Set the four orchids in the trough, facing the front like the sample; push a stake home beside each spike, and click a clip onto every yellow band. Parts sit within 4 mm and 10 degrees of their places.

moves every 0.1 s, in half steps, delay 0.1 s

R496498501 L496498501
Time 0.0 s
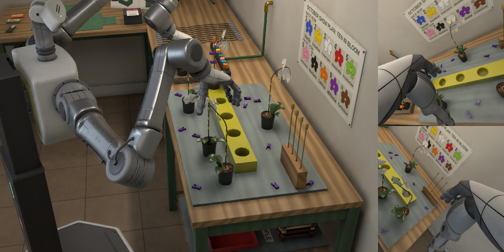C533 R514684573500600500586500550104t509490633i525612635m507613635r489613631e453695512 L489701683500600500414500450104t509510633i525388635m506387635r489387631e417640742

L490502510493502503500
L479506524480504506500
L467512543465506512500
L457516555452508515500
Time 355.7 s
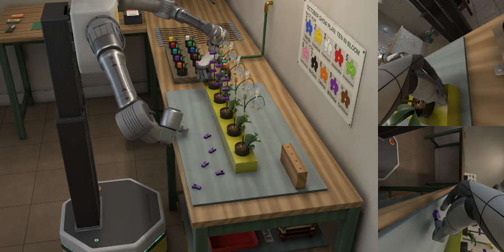C533 R483784692554570546435500576013t516530622i518572624m507547580r489544571e449704582 L513773779514598485578499563000t519454620i520445621m507451567r489453560e461702849

Lt503473487
R500504500498500501500 Lt503473487
Lt503473487
R500504500i500501501 Lt503473487
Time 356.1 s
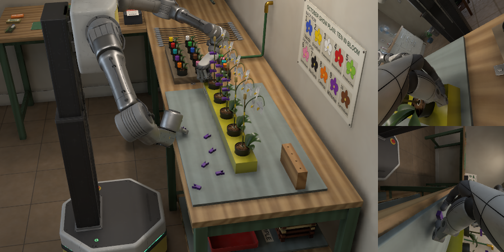C533 R483784692554570546435500576012t516530622i518571623m507547580r489544571e449704582 L513773779514598485578499563000t519454620i520445621m507451567r489453560e461702849

Rt500501500i500500501 Lt503473487
Rt500504500i500496501 Lt503473487
Lt503473487
Rt501504501 Lt503473487
R502504499t501504500i501495500 Lt503473487
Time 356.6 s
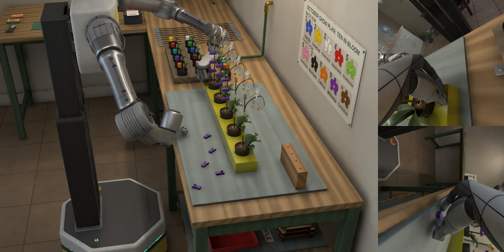C533 R483784692553571546435500576009t517533622i518570624m507547580r489544571e450704582 L513773779514598485578499563000t519454620i520445621m507451567r489453560e461702849

Rt501505500 Lt503473487
Rt501505500i501495500 Lt503473487
Rt501505500i501494500 Lt503473487
Rt501505500 Lt503473487
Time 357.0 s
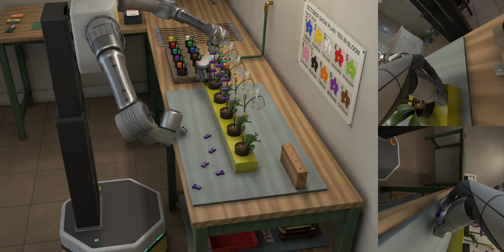C533 R483784692553571546435500576004t518538622i518569624m507547580r489544571e450704582 L513773779514598485578499563000t519454620i520445621m507451567r489453560e461702849

Rt501505500i501494499 Lt503473487
Rt500502500i501493499 Lt503473487
Rt501509496i502489495m500500499r500500499 Lt503473487
Rt502519491i504479489m500500497r500500497 Lt503473487
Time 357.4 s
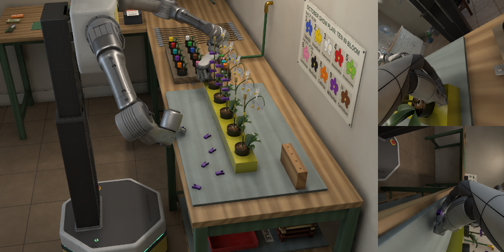C533 R483784692553571546435500576000t518541623i518568625m507547580r489544571e450703582 L513773779514598485578499563000t519454620i520445621m507451567r489453560e461702849

Rt503527485i506471482m500500496 Lt503473487
R502504499t503526486r500500497 Lt503473487
R500490500t503526487i506474485m500500497r500500497 Lt503473487
R501472498t503526487m500500497r500500497 Lt503473487
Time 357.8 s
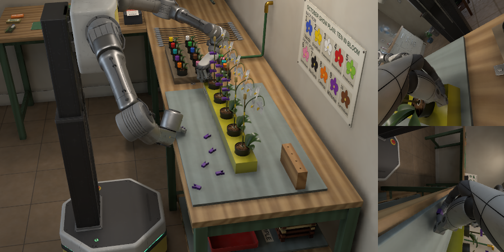C533 R483784692554571546435500576000t518543621i519565623m507547576r489544568e450704582 L513773779514598485578499563000t519454620i520445621m507451567r489453560e461702849

R513452493500508500500t503526487i505477487m500500497r500500497 Lt503473487
R529440484500518500500t502520490i503482491m500500497r500501497 Lt503473487
R550434468502526499500t501515494i502487495m500500497r500501497 Lt503473487
R571430454502530499500t501514494i502488495m500500497r500501497 Lt503473487
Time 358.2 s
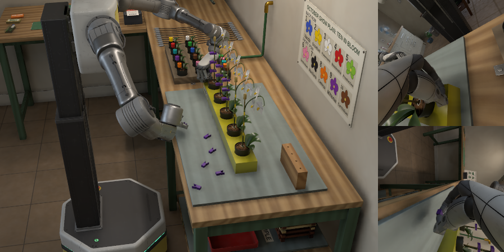C533 R486776690556571543439500580000t518542622i519565623m507547572r489544564e451696580 L513773779514598485578499563000t519454620i520445621m507451567r489453560e461702849

R585434446502534499500t502517493i503485493m500500497r500501497 Lt503473487
R593440444501536498500t502520491i504482491m500501498 Lt503473487
R597444445499536498500t502522489i504479489m500501498r500502499 Lt503473487
R598448449498534499500t503524487i503477486m500502499 Lt503473487
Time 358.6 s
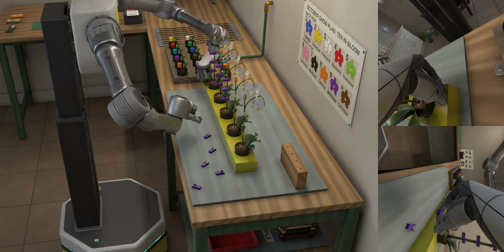C533 R505761677565571527462499593000t518543622i523565624m507547569r489545560e446683575 L513773779514598485578499563000t519454620i520445621m507451567r489453560e461702849

R596454456498528499500t503527485i500475484 Lt503473487
R586464465499524498500t504527485 Lt503473487
R567476480500516500500t503525486i504477486 Lt503473487
R547488492500510500500t504526486 Lt503473487
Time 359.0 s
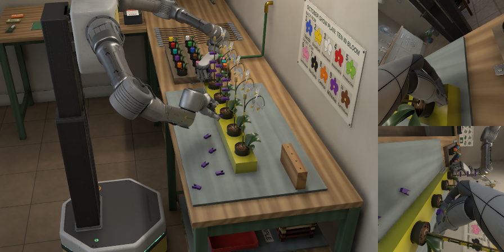C533 R523753668569571515479500598000t518543622i520565623m507549568r489547560e449677575 L513773779514598485578499563000t519454620i520445621m507451567r489453560e461702849

R527496499499506498500t504525487i504477487 Lt503473487
Rt503520490i503482491m500500499r499500499 Lt503473487
Rt502515493i502487494m500500498 Lt503473487
R499498502t502513495i501490496m500500499 Lt503473487
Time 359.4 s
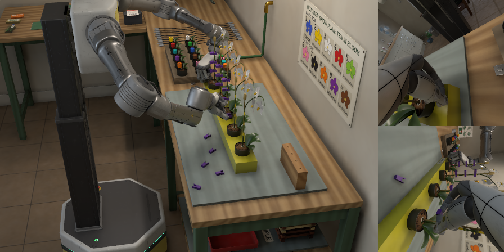C533 R530751666570571511484500599000t518542622i521565623m507549567r489547560e452676576 L513773779514598485578499563000t519454620i520445621m507451567r489453560e461702849

Lt503473487
R508498500504496501500m500500501 Lt503473487
R517498495511492503500 Lt503473487
R524500498509492502500 Lt503473487
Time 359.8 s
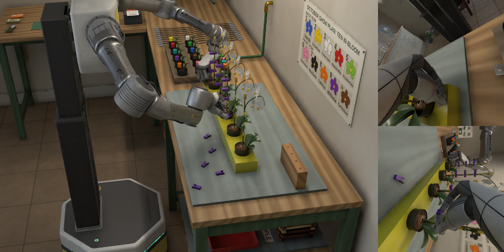C533 R531751666569571514482498598000t518543622i518566624m507549567r488547559e451679576 L513773779514598485578499563000t519454620i520445621m507451567r489453560e461702849

R526500504 Lt503473487
R525498508 Lt503473487
R520500507 Lt503473487
R518502506 Lt503473487
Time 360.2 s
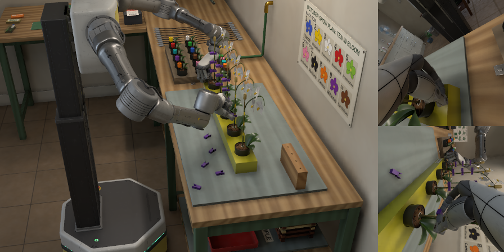C533 R536751666569570518480495598000t518543622i518566624m507549567r488547559e454681577 L513773779514598485578499563000t519454620i520445621m507451567r489453560e461702849

R518504506t502514494i502486494r500500501 Lt503473487
R514504505t503516492i503484492 Lt503473487
Rt503519491i504482491 Lt503473486
R501502502t503522490i504480490 Lt503473486
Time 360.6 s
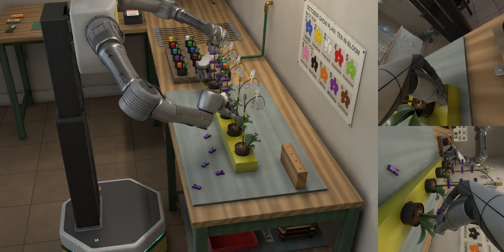C533 R538751667569571518479495598000t518543621i518566623m507549567r488547560e455681578 L513773779514598485578499563000t519454620i520445621m507451567r489453560e461702849

R490502501t503524488i503477488 Lt503473487
R481502499t504527486i502475486 Lt503473487
R476500496t504527486 Lt503473487
R483498498500500500500t504527486 Lt503473487
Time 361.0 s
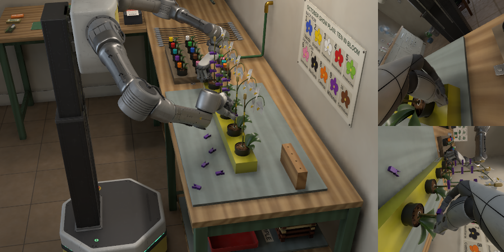C533 R535751666569570518480495598000t518543621i520565623m507549567r488547560e453680577 L513773779514598485578499563000t519454620i520445621m507451567r489453560e461702849

Rt504523489i503479490 Lt503473487
Rt503518491i502484493m500500499r500500499 Lt503473487
Rt503512495i501489496 Lt503473487
Lt503473487
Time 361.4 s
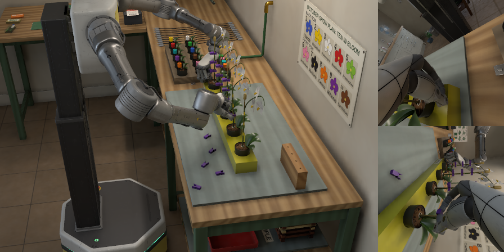C533 R534751666569570518480495598000t518543622i518566624m507549567r488547560e452680577 L513773779514598485578499563000t519454620i520445621m507451567r489453560e461702849

Rm500500501 Lt503473487
R496500501 Lt503473487
Lt503473487
Lt503473487
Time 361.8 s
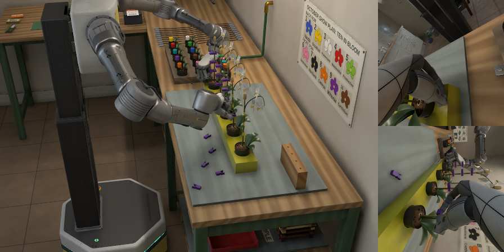C533 R534751666569570518480495598000t518543622i518566624m507549567r488547559e452680577 L513773779514598485578499563000t519454620i520445621m507451567r489453560e461702849

Rt503515492i503485493r500500501 Lt503473487
Rt503518491i503483491 Lt503473487
Rt504521489i504480489 Lt503473487
Rt502512495i502488495 Lt503473487
Rt500501500i500499500r500500499 Lt503473487
R496500501t500499500i500501500 Lt503473487
Rt500499500 Lt503473487
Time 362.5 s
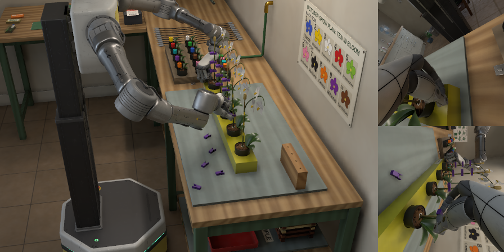C533 R534751666569571518480495598001t518541622i518567624m507549567r488547559e452680577 L513773779514598485578499563000t519454620i520445621m507451567r489453560e461702849

Ri500501500 Lt503473487
Rt500499500 Lt503473487
Rt499496499i500504499 Lt503473487
Rt498488499i499507499m500499505r500498505 Lt503473487
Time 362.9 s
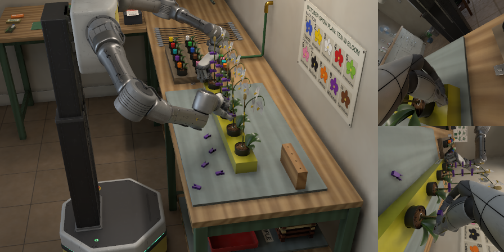C533 R533751666569571518480495598003t518540622i518569624m507549567r488547559e452681577 L513773779514598485578499563000t519454620i520445621m507451567r489453560e461702849

Rt498490500i499505500m500499506 Lt503473487
Ri500502500m500500506r501496507 Lt503473487
R490494501i500498500m499500506r501498507 Lt503473487
R473488499i500497500m499499506r501499506 Lt503473487
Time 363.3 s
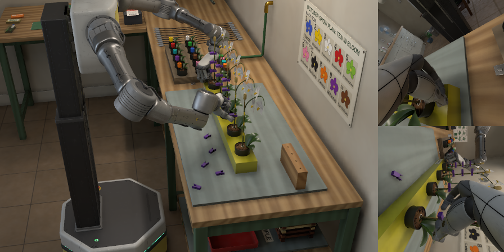C533 R533751666569571518480495598015t516530622i517574624m507548574r489543566e452681577 L513773779514598485578499563000t519454620i520445621m507451567r489453560e461702849

R465478493498504494500r500501504 Lt503473487
R469466483496512485500i500499500m500499503 Lt503473487
R482450463489522476500 Lt503473487
R494432438481530474500 Lt503473487
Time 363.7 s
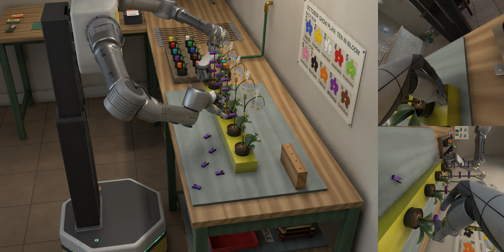C533 R528746662574566512485498599014t516530622i518572624m506547579r489544571e444678574 L513773779514598485578499563000t519454620i520445621m507451567r489453560e461702849

R499424418470532479500 Lt503473487
R498428405461528492500 Lt503473487
R493444405458522505500 Lt503473487
R486466417462512514500 Lt503473487
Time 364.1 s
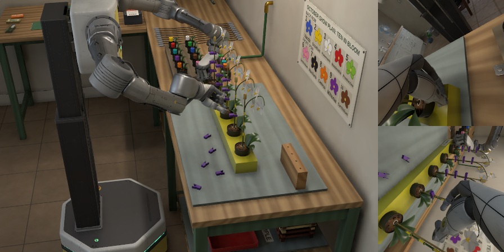C533 R527731643580557483506521598014t516530622i518572624m507547580r489544571e437657572 L513773779514598485578499563000t519454620i520445621m507451567r489453560e461702849

R479486435468504521500 Lt503473487
R475502453477496523500 Lt503473487
R475512467483492523500 Lt503473487
R478516481489490520500 Lt503473487
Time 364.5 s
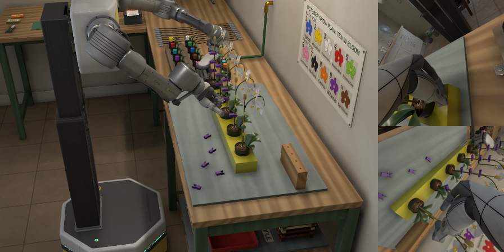C533 R522730630571564470500542591014t516530622i518572624m507547580r489544571e435634577 L513773779514598485578499563000t519454620i520445621m507451567r489453560e461702849

R479520491493488519500 Lt503473487
R482522494494486518500 Lt503473487
R485526500496486518500e513504503 Lt503473487
R486526504498486515500e509522496 Lt503473487
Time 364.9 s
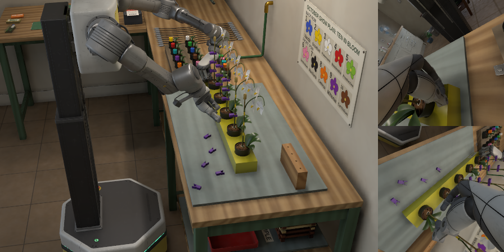C533 R519735628565572474486545588014t516530622i518572624m507547580r489544571e437633578 L513773779514598485578499563000t519454620i520445621m507451567r489453560e461702849

R489528505500486515500e491564475 Lt503473487
R488532509504482515500e477608461 Lt503473487
R485544514509478518500e483626465 Lt503473487
R486556526513470519500 Lt503473487
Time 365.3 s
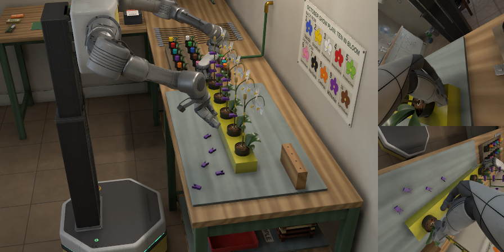C533 R516742629560578482472541587014t516530622i518572624m507547580r489544571e435644574 L513773779514598485578499563000t519454620i520445621m507451567r489453560e461702849

R491566537517464518500 Lt503473487
R495572545523460517500 Lt503473487
R496576549530460513500 Lt503473487
R499578550535460505500 Lt503473487
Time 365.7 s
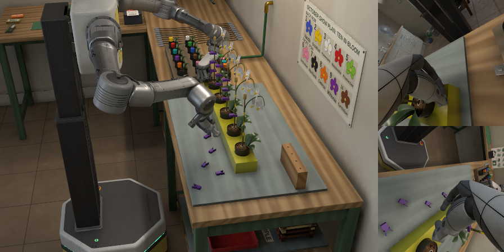C533 R515756638551585509446524581014t516530622i518572624m507547580r489544571e436670571 L513773779514598485578499563000t519454620i520445621m507451567r489453560e461702849

R501578549537462498500 Lt503473487
R501576543538466494500 Lt503473487
R500566537533472493500 Lt503473487
R498552525525480493500 Lt503473487
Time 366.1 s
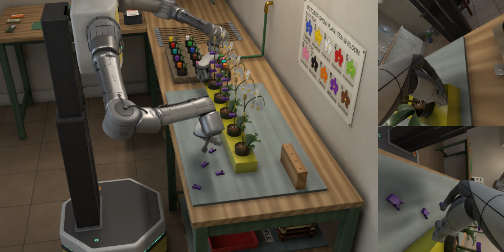C533 R514772649545577545426504568014t516530622i518572624m507547580r489544571e439697576 L513773779514598485578499563000t519454620i520445621m507451567r489453560e461702849

R498534515515488494500 Lt503473487
R498516507 Lt503473487
R499504502 Lt503473487
R500500500500500500500 Lt503473487
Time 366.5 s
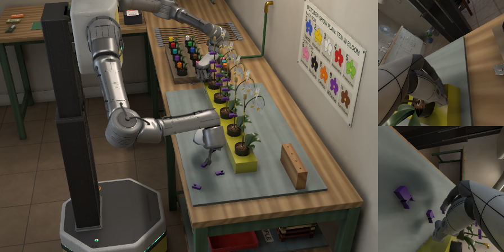C533 R514778652544571556421500562014t516530622i518572624m507547580r489544571e439709581 L513773779514598485578499563000t519454620i520445621m507451567r489453560e461702849

Lt503473487
R501498502 Lt503473487
Lt503473487
Lt503473487
R501498502 Lt503473487
Lt503473487
R501498502 Lt503473487
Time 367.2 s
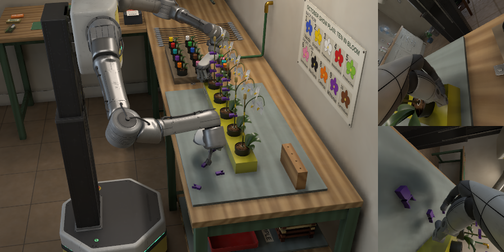C533 R514778652544571556421500562014t516530622i518572624m507547580r489544571e440709581 L513773779514598485578499563000t519454620i520445621m507451567r489453560e461702849

Lt503473487
Lt503473487
Lt503473487
R499508502 Lt503473487
R498518501498502501500 Lt503473487
R498524501 Lt503473487
R498526501 Lt503473487
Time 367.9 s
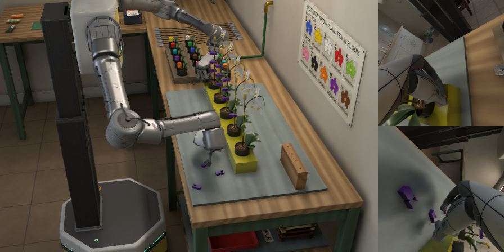C533 R514781652544571555422500562014t516530622i518572624m507547580r489544571e439711582 L513773779514598485578499563000t519454620i520445621m507451567r489453560e461702849

R501520502 Lt503473487
R501512502500502500500 Lt503473487
Lt503473487
Lt503473487
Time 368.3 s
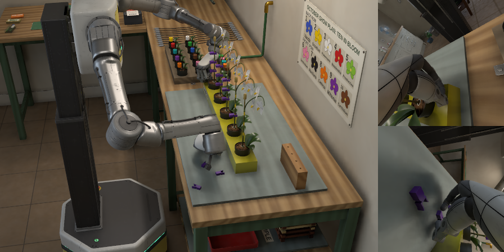C533 R514784652544571555422500563014t516530622i518572624m507547580r489544571e439712583 L513773779514598485578499563000t519454620i520445621m507451567r489453560e461702849

Ri500499500 Lt503473487
Lt503473487
Rt500501500 Lt503473487
Rt501505500i501495500 Lt503473487
Lt503473487
Rt501505500 Lt503473487
Rt501505500i501495500 Lt503473487
